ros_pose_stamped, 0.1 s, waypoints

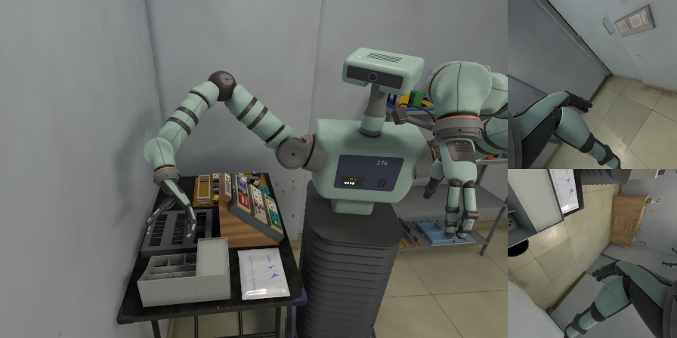R 419 -530 315, 77 -20 -60, 6 97 -25, 81, tips 13 -10 103, 18 89 104, 3 90 105. L 534 -6 502, 0 0 -100, -100 0 0, 81, tips 13 10 103, 18 -89 104, 3 -90 105. Base. Camera 956 -258 783, -88 -10 -47, -12 99 1
right_pose: {position: {x: 0.4190, y: -0.5297, z: 0.3153}, orientation: {x: -0.027, y: 0.894, z: -0.126, w: 0.429}}
right_gripper: {position: 0.0806}
right_thumb: {thumb_x: 0.0126, thumb_y: -0.0104, thumb_z: 0.1033}
right_index: {index_x: 0.0178, index_y: 0.0891, index_z: 0.1043}
right_middle: {middle_x: 0.0034, middle_y: 0.0897, middle_z: 0.1053}
left_pose: {position: {x: 0.5341, y: -0.0064, z: 0.5019}, orientation: {x: 0.707, y: -0.707, z: 0.000, w: 0.001}}
left_gripper: {position: 0.0806}
left_thumb: {thumb_x: 0.0127, thumb_y: 0.0103, thumb_z: 0.1033}
left_index: {index_x: 0.0178, index_y: -0.0890, index_z: 0.1043}
left_middle: {middle_x: 0.0034, middle_y: -0.0895, middle_z: 0.1053}
base: {forward: 0.0000, left: 0.0000, turn_left: 0.000}

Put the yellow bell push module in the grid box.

right_pose: {position: {x: 0.2800, y: -0.5468, z: 0.2553}, orientation: {x: -0.232, y: 0.951, z: -0.062, w: 0.197}}
right_thumb: {thumb_x: 0.0126, thumb_y: -0.0103, thumb_z: 0.1033}
right_index: {index_x: 0.0178, index_y: 0.0890, index_z: 0.1043}
right_middle: {middle_x: 0.0034, middle_y: 0.0896, middle_z: 0.1053}
left_pose: {position: {x: 0.5340, y: -0.0062, z: 0.5029}, orientation: {x: 0.707, y: -0.707, z: -0.001, w: 0.000}}
base: {forward: 0.0002, left: -0.0001, turn_left: 0.000}
